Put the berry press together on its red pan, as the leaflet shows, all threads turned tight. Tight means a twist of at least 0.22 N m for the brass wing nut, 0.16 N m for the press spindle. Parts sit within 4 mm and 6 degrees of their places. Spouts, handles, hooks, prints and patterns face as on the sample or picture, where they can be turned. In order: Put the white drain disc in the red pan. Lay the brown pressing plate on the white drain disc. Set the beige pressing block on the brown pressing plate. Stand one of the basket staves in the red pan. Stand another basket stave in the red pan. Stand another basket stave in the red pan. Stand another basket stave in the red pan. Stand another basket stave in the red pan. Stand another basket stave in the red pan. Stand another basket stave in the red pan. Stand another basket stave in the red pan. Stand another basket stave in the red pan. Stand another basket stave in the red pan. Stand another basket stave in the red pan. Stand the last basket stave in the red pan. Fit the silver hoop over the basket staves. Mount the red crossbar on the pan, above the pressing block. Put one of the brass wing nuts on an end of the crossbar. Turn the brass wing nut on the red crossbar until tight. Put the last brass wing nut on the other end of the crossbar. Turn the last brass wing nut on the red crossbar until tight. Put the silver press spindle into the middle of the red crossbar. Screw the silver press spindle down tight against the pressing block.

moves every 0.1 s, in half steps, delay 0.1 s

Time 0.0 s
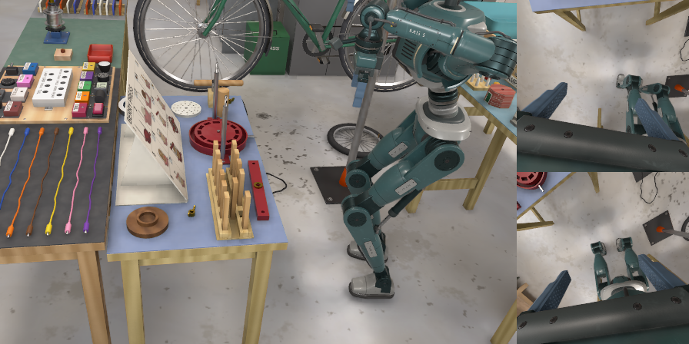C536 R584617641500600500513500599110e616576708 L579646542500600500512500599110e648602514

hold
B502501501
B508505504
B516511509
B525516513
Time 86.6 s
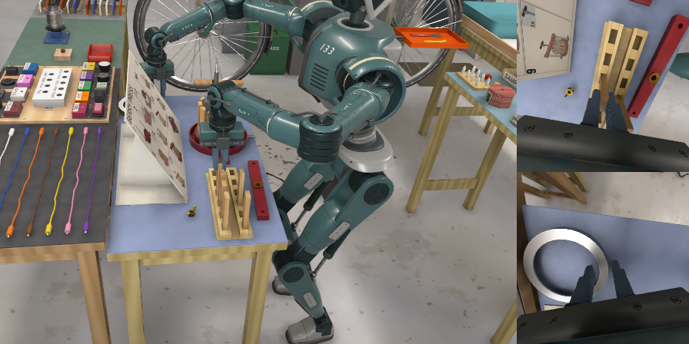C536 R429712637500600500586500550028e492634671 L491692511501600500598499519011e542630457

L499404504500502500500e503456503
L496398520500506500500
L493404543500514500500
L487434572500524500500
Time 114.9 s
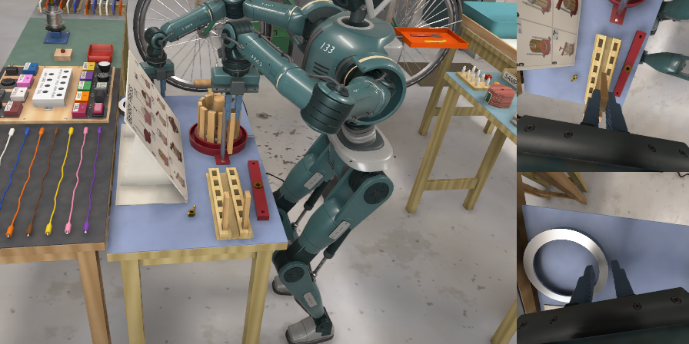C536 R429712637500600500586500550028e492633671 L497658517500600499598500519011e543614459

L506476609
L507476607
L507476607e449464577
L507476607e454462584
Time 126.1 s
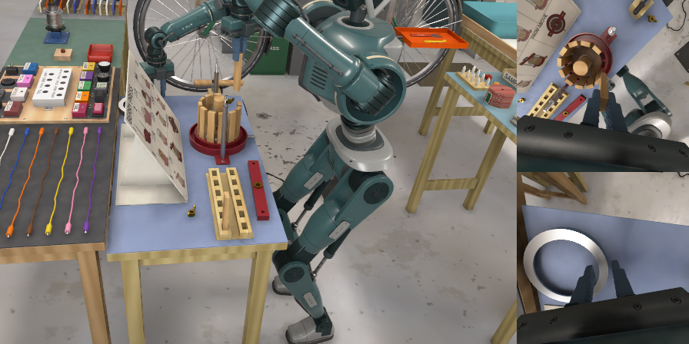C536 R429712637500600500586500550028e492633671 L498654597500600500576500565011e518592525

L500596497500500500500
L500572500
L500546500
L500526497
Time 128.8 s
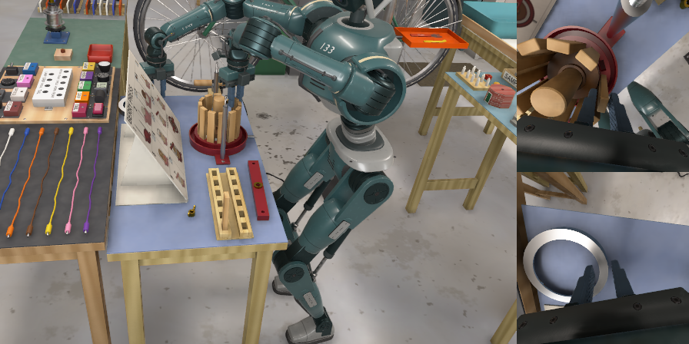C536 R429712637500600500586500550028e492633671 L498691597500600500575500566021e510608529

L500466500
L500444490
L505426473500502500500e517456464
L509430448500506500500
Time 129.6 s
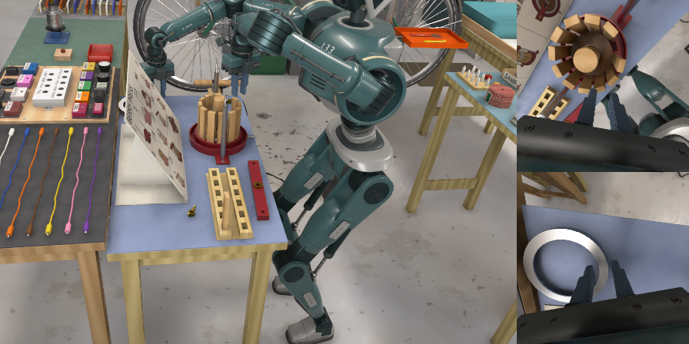C536 R429712637500600500586500550028e492633671 L500674582500600501579500561021e515599511

L518510393498514499500e535502402
L518510393498514499500e542508399
L518508390500514500500e550512399
L515510391500514500500e556516401
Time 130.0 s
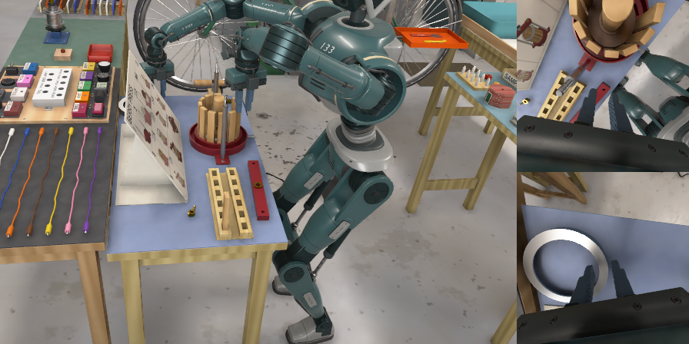C536 R429712637500600500586500550028e492633671 L505676559500600501585500552021e523599490

L510510391498512499500
L502510390498512499500
L497508391498514499500
L490508390497514500500e573530431
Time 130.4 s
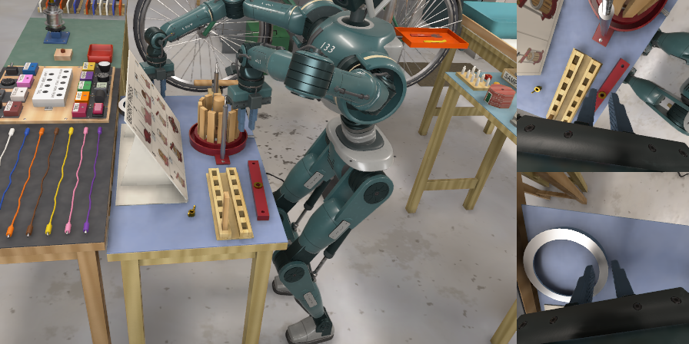C536 R429712637500600500586500550028e492633671 L507678536500600501590499544021e536604469

L483510392499514502500e570530444
L477508393499514502500e568532450
L478508391498514499500e563532459
L478510391498514499500e556532466
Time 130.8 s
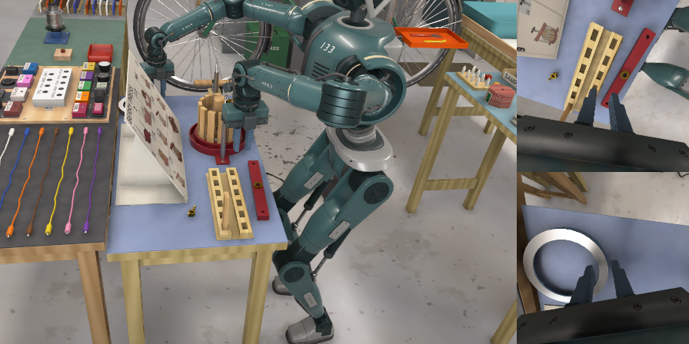C536 R429712637500600500586500550028e492633671 L504680513500600501594500534021e551611456

L477508393500514500500e550528474
L479510397499512502500
L479510403499512502500
L484512419498510499500
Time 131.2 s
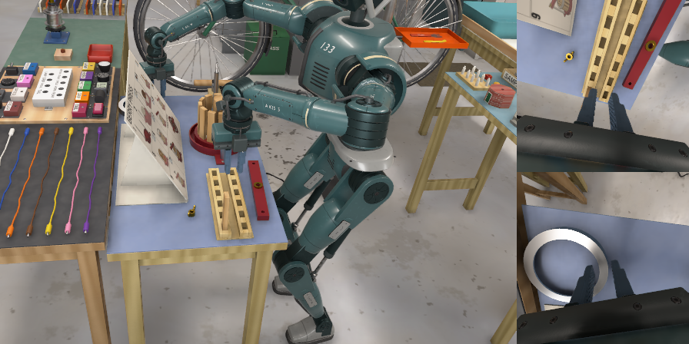C536 R429712637500600500586500550028e492633671 L500682491500600501597500525021e562617450

L487516440498508499500
L492514465
L496506486499502502500
hold
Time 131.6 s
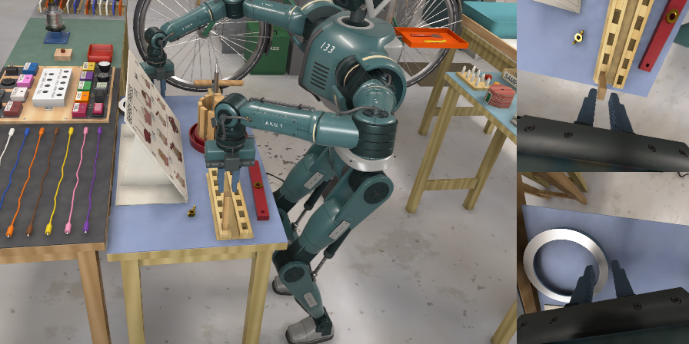C536 R429712637500600500586500550028e492633671 L498685477501600501598499520021e566620448

hold
L500500500
L500504500
L502520501
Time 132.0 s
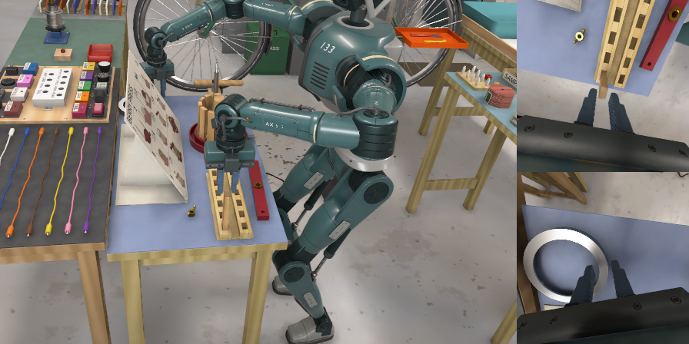C536 R429712637500600500586500550028e492633671 L497685477500600501598500519021e566620448

L502538501
L500542500
L500532500
L500518500e500498500
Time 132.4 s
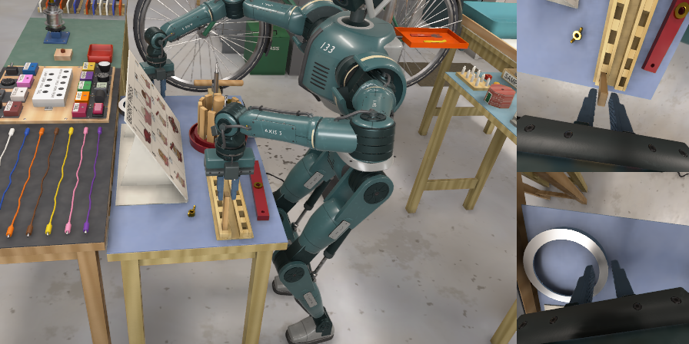C536 R429712637500600500586500550028e492633671 L498691477500600500598500519021e565622448

hold
hold
L500498500500500500479
hold
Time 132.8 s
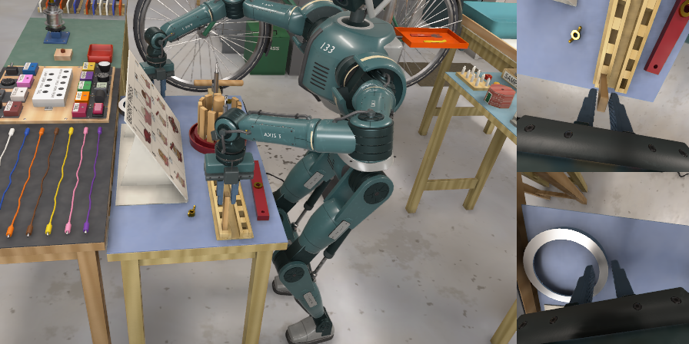C536 R429712637500600500586500550028e492633671 L498694477500600500598500519021e565622448

hold
hold
hold
hold
L500476500
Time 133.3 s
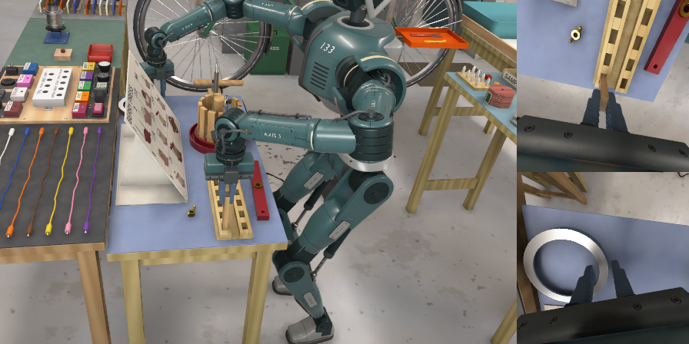C536 R429712637500600500586500550028e492633671 L498693477500600500598500519011e565622448

L499450502
L497420503
L496404507500498500500
L487402528500492500500e484460513
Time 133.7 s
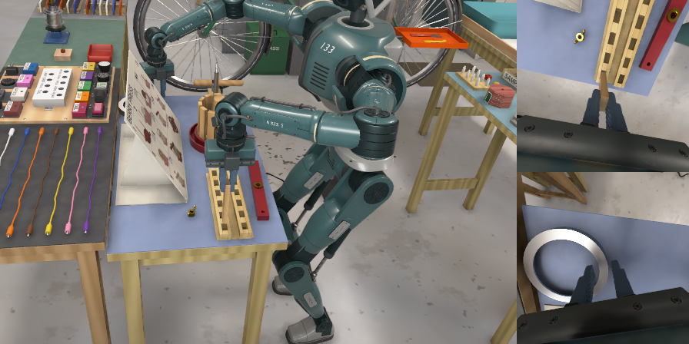C536 R429712637500600500586500550028e492633671 L497681478500600501598500519011e566620448

L478412555500488500500e464452522
L468434580500482500500e445450532
L461460595500476500500e430454541
L459476603500474500500e422456550
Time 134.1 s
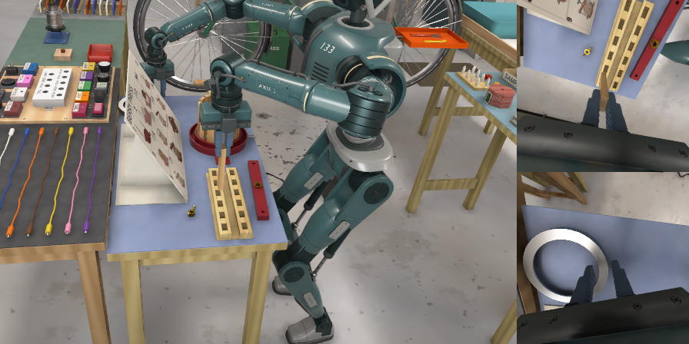C536 R430712637500600500586500550028e492633671 L492665490500600500595500530011e560611453

L456482606500474500500e423460556
L457484605501474498500e425466562
L456484606503474500500e428470568
L458482608502474501500e433472575
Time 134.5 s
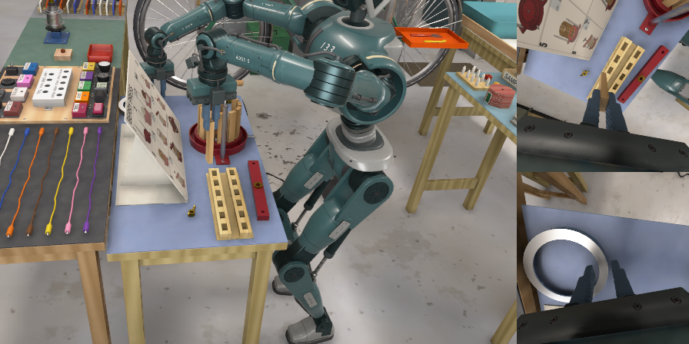C536 R429712637500600500586500550028e492633671 L483661512501600500588499547011e543603464

L460482607500474503500e438474578
L468482608502474501500e445476579
L481482611500474500500e454478581
L499482611500472500500e463478579
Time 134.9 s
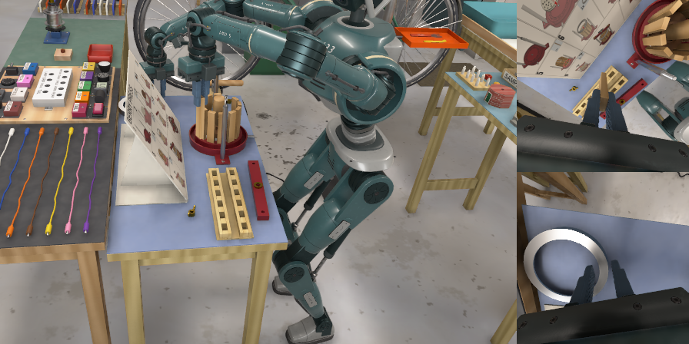C536 R429712637500600500586500550028e492633671 L475657535500600501577499563011e530597481

L513480612500472500500e473476576
L523480610502474501500e483474574
L532482609502474501500e487474575
L534482609500474500500e492476579
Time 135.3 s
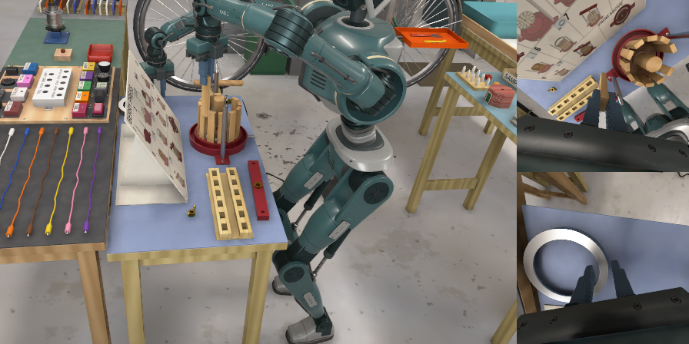C536 R429712637500600500586500550028e492633671 L478653559500600500564500577011e523592497

L533482608500474500500e495478581
L534484606500474500500e498482584
L534484609502474501500e501484587
L536496607502474501500e503492588
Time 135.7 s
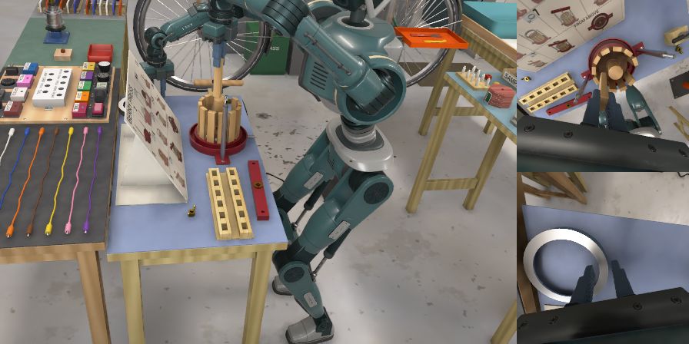C536 R429712637500600500586500550028e492633671 L485649582500600500548500588011e522587515

L532516602500476500500e501504587
L524552577501482498500e494518567
L515586548503488500500e484528544
L505602519e479534522
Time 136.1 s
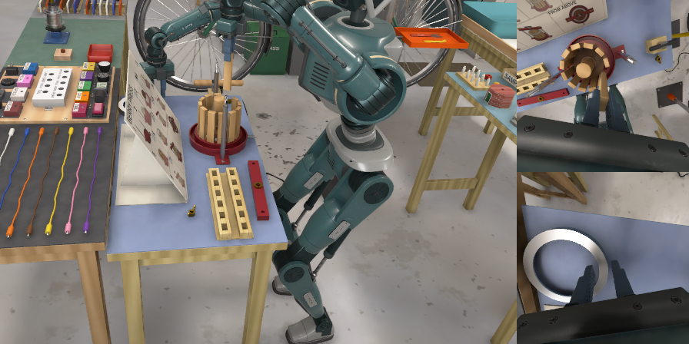C536 R430712637500600500586500550028e492633671 L491655601500600500534500594011e522588532

L502598504e479534513
L500576500
L500550500
L500528500
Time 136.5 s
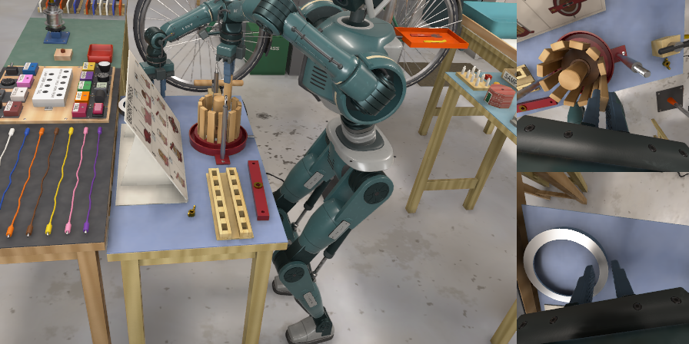C536 R429712637500600500586500550028e492633671 L491674602500600501532499595011e518594536

L500514500
L498506499
hold
L500500500
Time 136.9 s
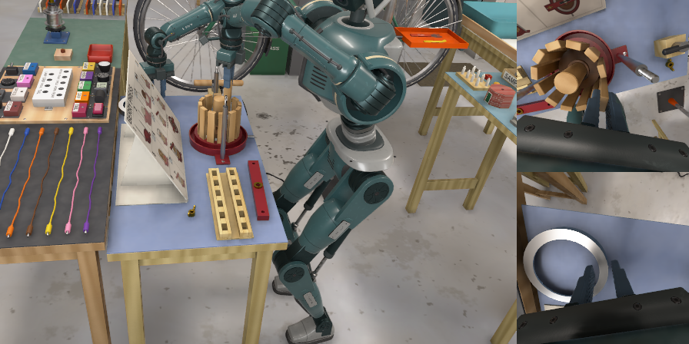C536 R429712637500600500586500550028e492633671 L491677602500600501532499595011e517596536

hold
L500502500
L500512500e493512499
L503524500e487524497
L503532500e486526499
L500534500
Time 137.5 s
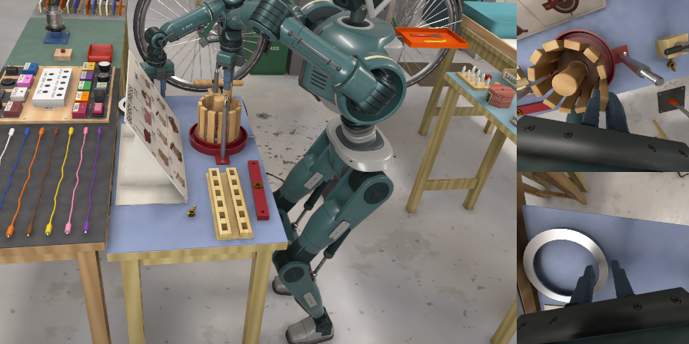C536 R429712637500600500586500550028e492633671 L491679602500600501532500595011e516599536

L500532500
L500530500
L500526500
L500522500e492520501
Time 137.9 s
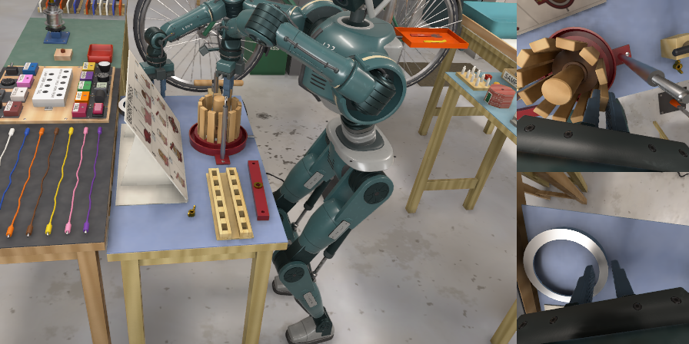C536 R429712637500600500586500550028e492633671 L491685602500600501532500595011e514603536

L500520500e490522497
L500516500e489522494
hold
L500502500
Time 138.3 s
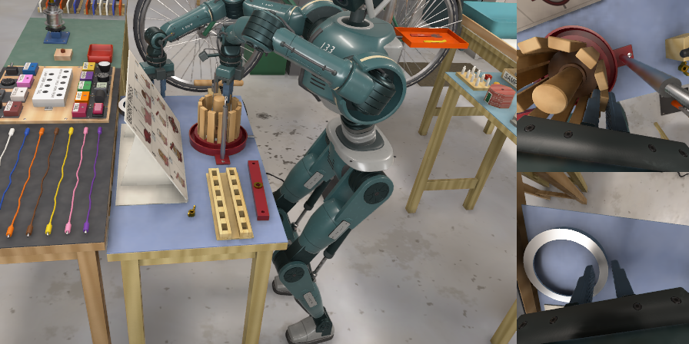C536 R429712637500600500586500550028e492633671 L491691602500600500532500595011e512607536

hold
hold
L500502500500500500510
hold
hold
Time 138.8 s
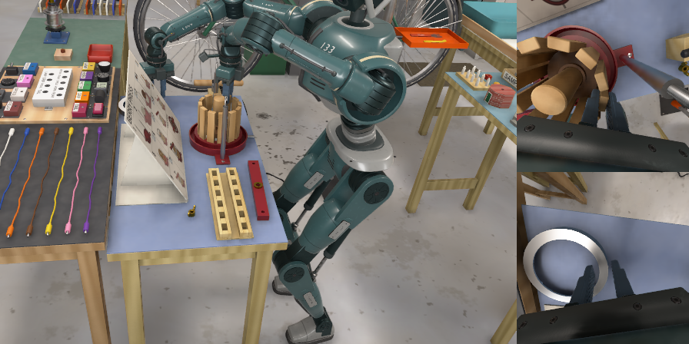C536 R429712637500600500586500550028e492633671 L491691602500600500532500595018e512607536

hold
R500506500 L500488500
R500518500 L500466500
R500524500 L504442493500504500523
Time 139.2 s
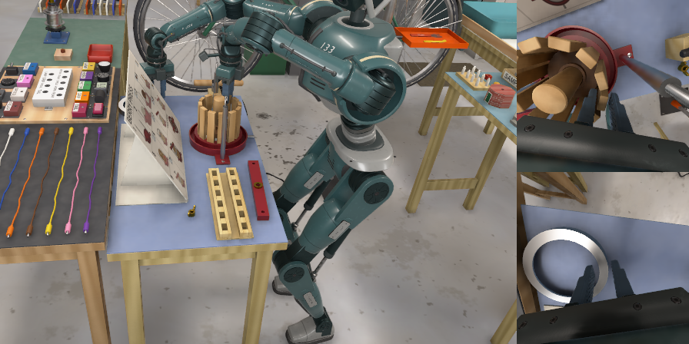C536 R429713637500600500586500550028e492633671 L491689602500600500532500595021e512607536

R500524500500498500500 L510424485500508500500
R500516500500498500472 L522428467498516499500e517454457
L539448444498526499500e517456439
L551480426500532500500e513470422
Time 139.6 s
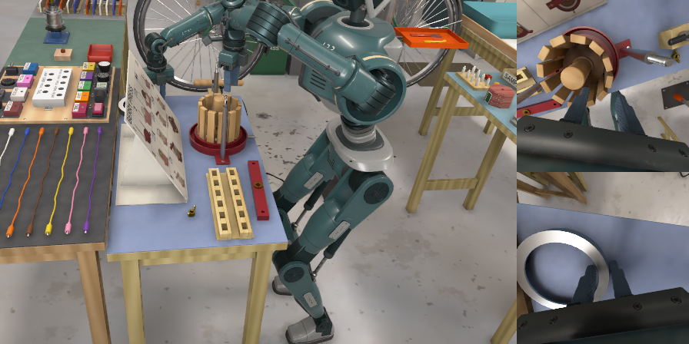C536 R429717637500600500586500551020e492636670 L495675597500600500540500592044e514600530

L555512418500536500500e509486420
L555536418498536499500e506500424
L549546419498536499500e506508427
L546550416500536500500e507514428
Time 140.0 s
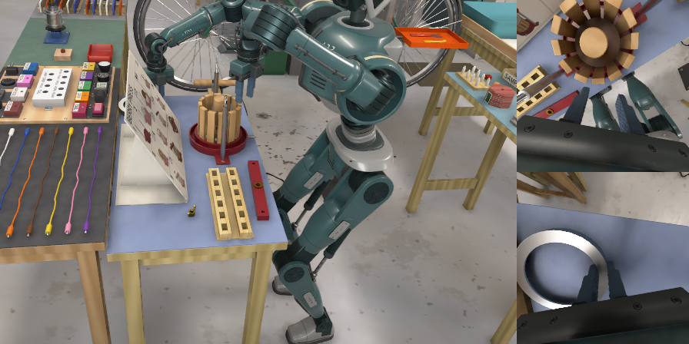C536 R429717637500600500586500551016e492636670 L506678580499600500562500578044e517596514

L541552412500536500500e512516426
L534550412498536499500e513518428
L528550409498538499500e517522423
L521550409498536499500e521526421
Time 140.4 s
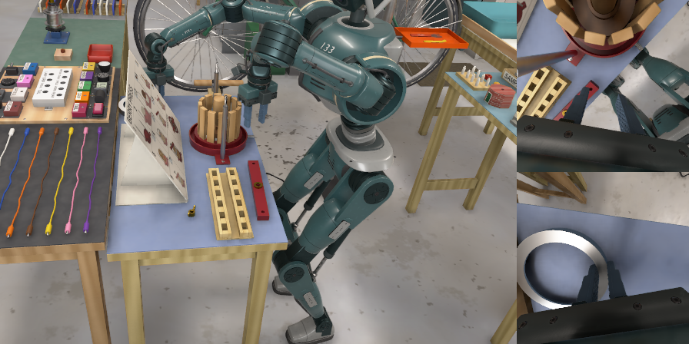C536 R429717637500600500586500551015e492636670 L514689562499600500581501559044e519599498

L517550407500536500500e528528422
L512548406500536500500e535528423
L508548405500536500500e542532421
L504548410498534499500e546556413
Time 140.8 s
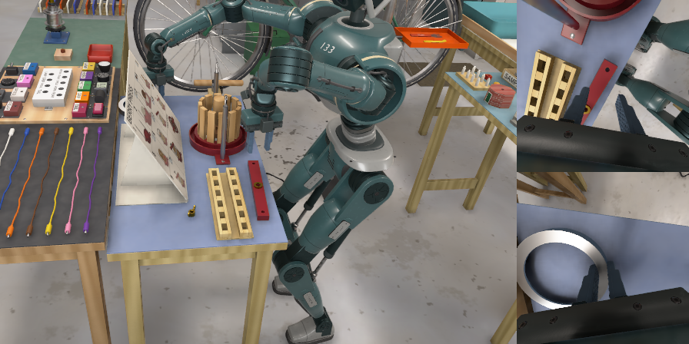C536 R429717637500600500586500551015e492636670 L517699545499600500592500539044e525605481

L505546419498530499500e554580407
L505540431499524502500e554580425
L502534450499518502500e545560446
R500500500499500502500 L501524470499512502500e527536470
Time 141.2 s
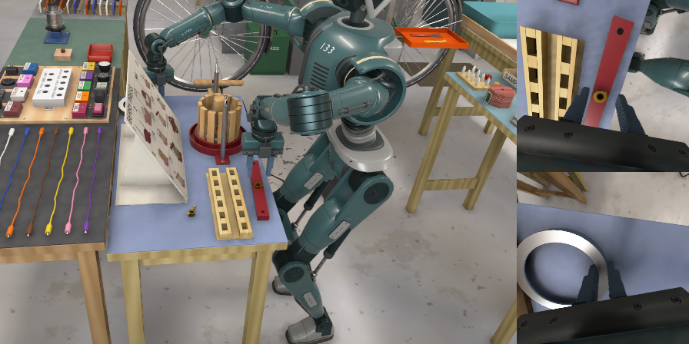C536 R429717637500600500586500551015e492636670 L519709526500600500599500516044e536619463

Le510520490
hold
hold
hold
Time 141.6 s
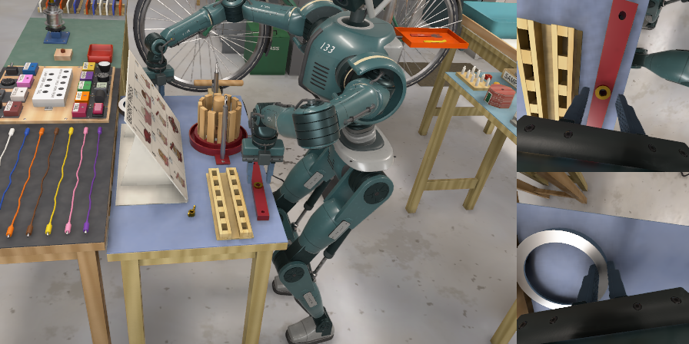C536 R429717637500600500586500551015e492636670 L519711524499600500599501513044e540624459

hold
R500476500
R500450500
R498418499
R503402500
